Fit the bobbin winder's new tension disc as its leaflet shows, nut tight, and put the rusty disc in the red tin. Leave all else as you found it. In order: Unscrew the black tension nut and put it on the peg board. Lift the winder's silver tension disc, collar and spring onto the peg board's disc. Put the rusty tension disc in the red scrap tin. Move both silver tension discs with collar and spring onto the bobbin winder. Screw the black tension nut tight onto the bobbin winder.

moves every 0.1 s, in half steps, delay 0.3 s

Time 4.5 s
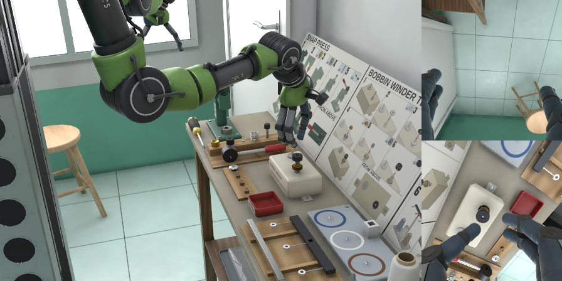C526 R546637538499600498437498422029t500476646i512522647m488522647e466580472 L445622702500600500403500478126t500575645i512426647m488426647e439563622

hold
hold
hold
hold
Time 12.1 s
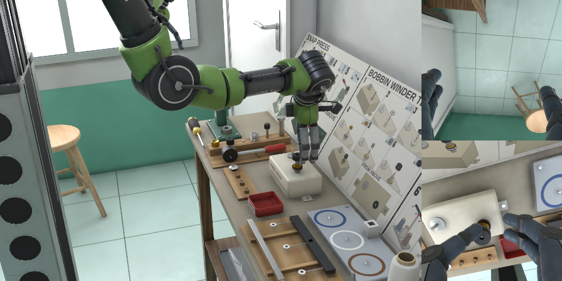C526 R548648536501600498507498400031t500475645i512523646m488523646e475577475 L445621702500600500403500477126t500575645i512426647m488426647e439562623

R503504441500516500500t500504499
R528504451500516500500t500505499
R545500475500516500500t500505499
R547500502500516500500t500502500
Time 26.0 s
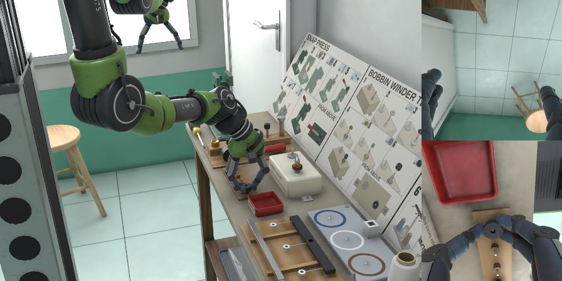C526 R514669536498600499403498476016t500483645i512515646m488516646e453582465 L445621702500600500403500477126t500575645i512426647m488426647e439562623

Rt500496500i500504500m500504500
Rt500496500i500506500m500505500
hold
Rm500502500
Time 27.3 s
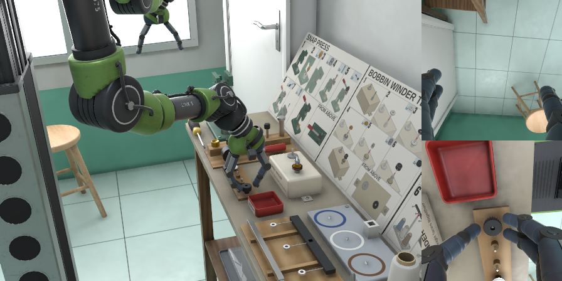C526 R514665535498600499403498476029t500477645i512523647m488522647e452582463 L445621702500600500403500477126t500575645i512426647m488426647e439562623

R547418502500502500500
R579430504
R601448507
R618464506
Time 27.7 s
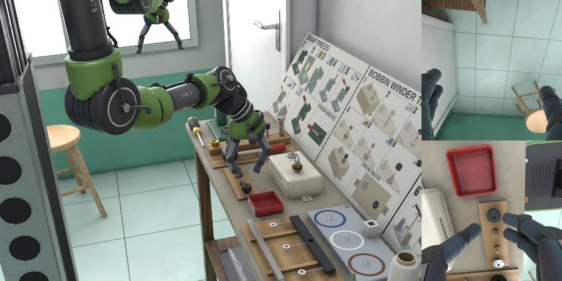C526 R516654536498600500403498476029t500477645i512522647m488522647e451582462 L445621702500600500403500477126t500575645i512426647m488426647e439562623

R618474506
R603484505
R583498505
R553516502
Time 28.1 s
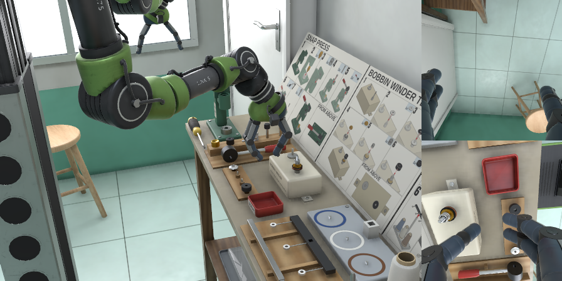C526 R532646537498600500403498477029t500477645i512522647m488522647e460581470 L445621702500600500403500477126t500575645i512426647m488426647e439562623

R529532500
R511544498
R503552497
R498550498
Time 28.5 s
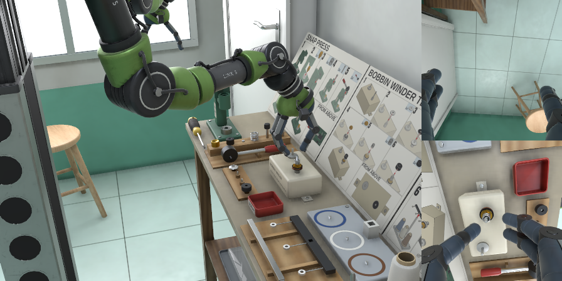C526 R546646538498600499403498477029t500477645i512522647m488522647e467579476 L445621702500600500403500477126t500575645i512426647m488426647e439562622

R498544498
R498528498
R498514498
hold
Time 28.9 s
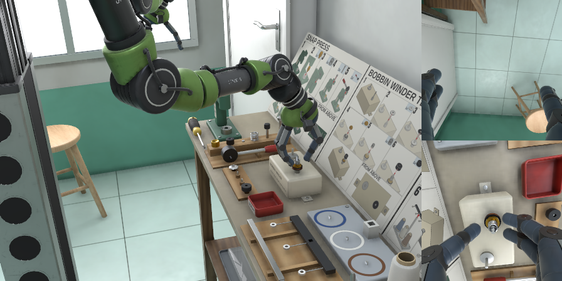C526 R546654538498600499403498477029t500477645i512522647m488522647e469579477 L445621702500600500403500477126t500575645i512426647m488426647e439562622

hold
hold
Rt500505500i500494500m500495500
hold
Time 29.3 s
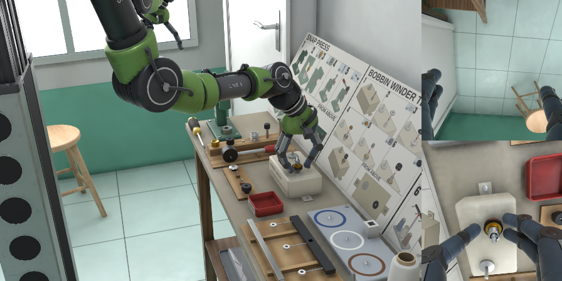C526 R546657538498600500403498477029t500477645i512522647m488522647e469579477 L445621702500600500403500477126t500575645i512426647m488426647e439562622

Ri500494500m500495500
Rt500505500i500494500m500495500
Rt500505500i500494500m500495500
Rt500501499i500498499m500499499
Rt500502499i500497499m500498499
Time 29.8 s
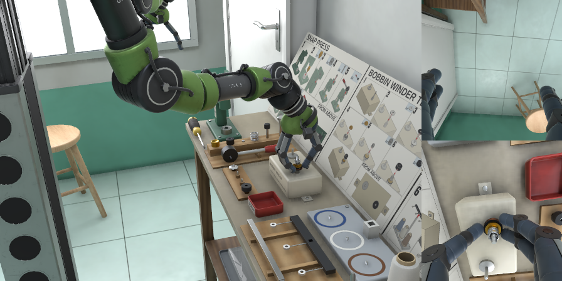C526 R546657538498600500403498477020t500481645i512517647m488518647e469579477 L445621702500600500403500477126t500575645i512426647m488426647e439562623

hold
R498496498i500498499
R498492498
R498486498
R498482498
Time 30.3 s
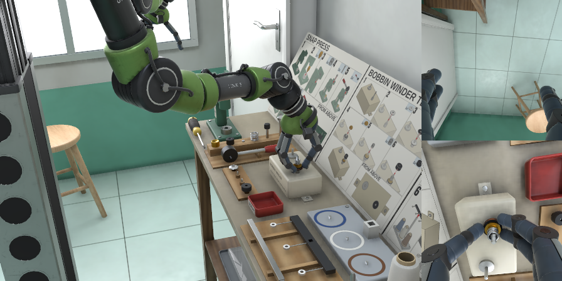C526 R546657538498600500403498477018t500481645i512516647m488517647e469579477 L445621702500600500403500477126t500575645i512426647m488426647e439562623

R498482498
hold
hold
hold
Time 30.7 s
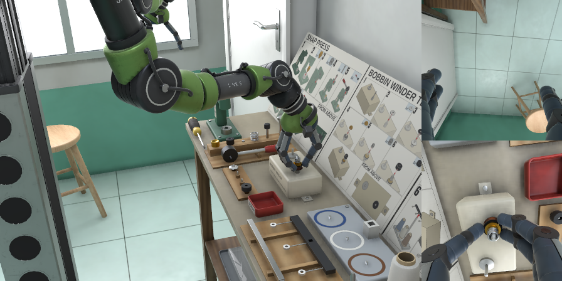C526 R546655538498600499403498477018t500481645i512516647m488517647e468579477 L445621702500600500403500477126t500575645i512426647m488426647e439562623

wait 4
R498490500
R498482500
R498472498
R498464498
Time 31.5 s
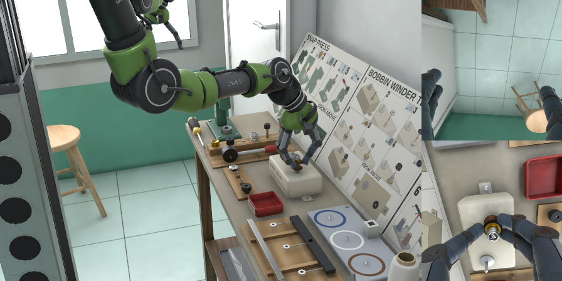C526 R546654538498600500403498477018t500481645i512516647m488517647e468579477 L445621702500600500403500477126t500575645i512426647m488426647e439562623

R498456498
R498450498
R498458498
R496470499
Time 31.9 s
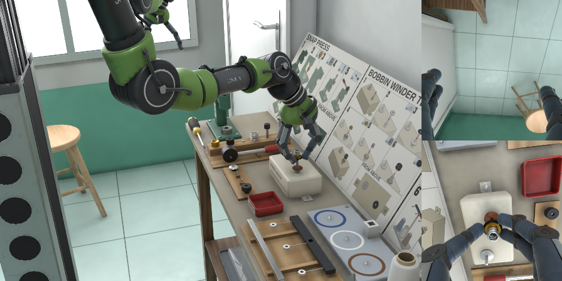C526 R546649538498600500403498477018t500481646i512516647m488517647e467579476 L445621702500600500403500477126t500575645i512426647m488426647e439562623

R487478505
R472480516
R449484534
R427490549
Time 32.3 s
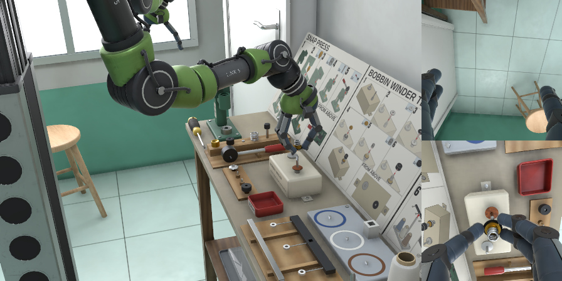C526 R546643538498600500403498477018t500481646i512516647m488517647e467579475 L445621702500600500403500477126t500575645i512426647m488426647e439562623

R410494562
R400496570
R395498573
R393500574
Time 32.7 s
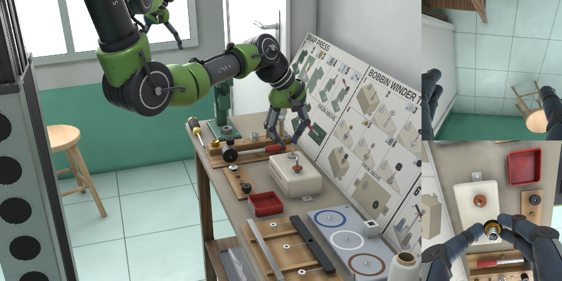C526 R538641544498600499403498477018t500481646i512516647m488517647e465580475 L445621702500600500403500477126t500575645i512426647m488426647e439562623

R393500572
R400502570
R415510559
R434522545
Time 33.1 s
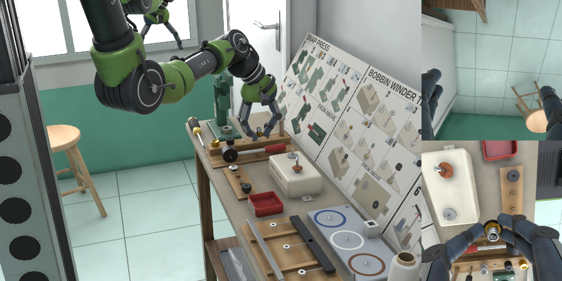C526 R520641557499600499403498477018t500481646i512516647m488517647e460580478 L445621702500600500403500477126t500575645i512426647m488426647e439562622

R459540526
R479552512
R491562502
R497566497
